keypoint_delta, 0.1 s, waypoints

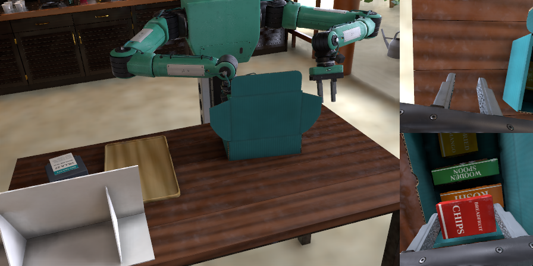R 103 635 1248, 20 98 2, 9 0 -100, 83. L 429 601 1302, 3 94 -34, -100 0 -9, 35. Base. Camera 749, -3 48 88, 100 7 0

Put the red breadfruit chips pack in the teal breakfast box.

R508546499495501496506499508 L498500500502500500502499500 B500499500
